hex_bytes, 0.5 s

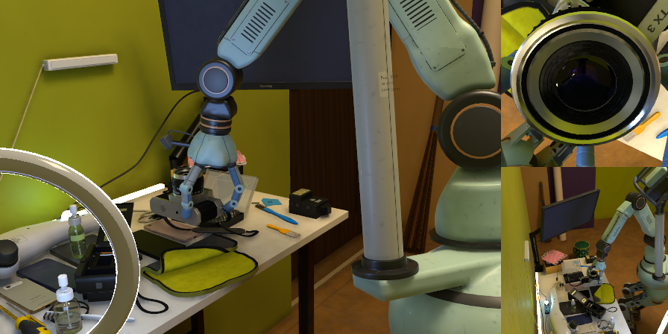R -96 356 1014, -15 99 6, 58 4 82, 86, tips 0 -59 146, 48 31 147, -32 20 146. Camera 466, -1 27 96, 100 3 0

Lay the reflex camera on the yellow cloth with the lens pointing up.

4C364C9138308526177F2800800800800800800800800800
